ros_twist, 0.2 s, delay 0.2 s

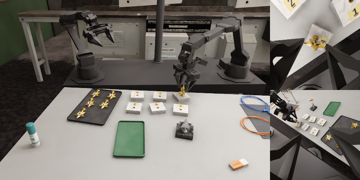R 248 -312 255, 62 56 -55, 63 -77 -8, 66. L 365 60 66, 0 1 -100, -90 -45 0, 50. Camera 1206 -180 526, -87 0 -49, 1 100 0

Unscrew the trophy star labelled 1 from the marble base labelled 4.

right_twist: {linear: {x: 0.000, y: 0.000, z: 0.000}, angular: {x: 0.00, y: 0.00, z: 0.00}}
right_gripper: {position: 0.066}
left_twist: {linear: {x: 0.000, y: 0.000, z: 0.000}, angular: {x: 0.00, y: 0.00, z: -0.31}}
left_gripper: {position: 0.066}
